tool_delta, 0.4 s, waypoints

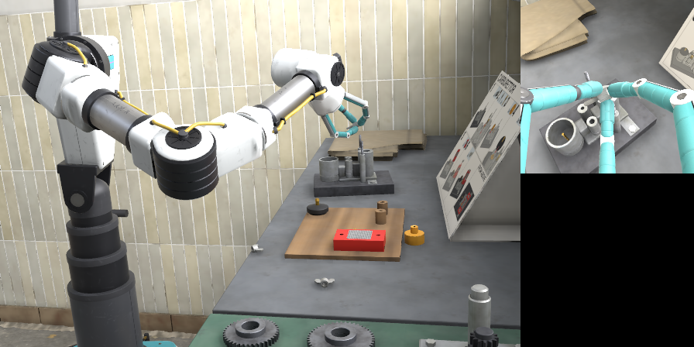R 203 295 1468, 50 54 68, 43 52 -74, 8, tips 0 -12 199, 7 3 199, -10 6 199. Base. Camera 468, -2 26 96, 100 7 0

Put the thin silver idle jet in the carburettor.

R478469540509525401492t500510497i489494496m513490494 B500499500
